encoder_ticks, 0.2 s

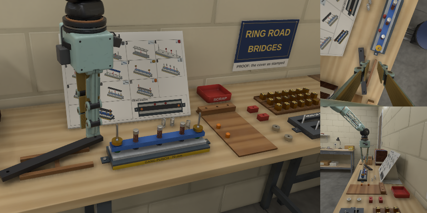R joints -37 51 74 0 53 -64, 794 565 127, 2 1 -100, -98 -19 -2, 32. Torso joints 162. Camera 142 645 533, 81 -33 -48, -35 -94 6
1632,2630,2895,2046,2652,1315,32,162

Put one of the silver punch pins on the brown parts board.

1662,2596,2947,2046,2647,1348,32,162
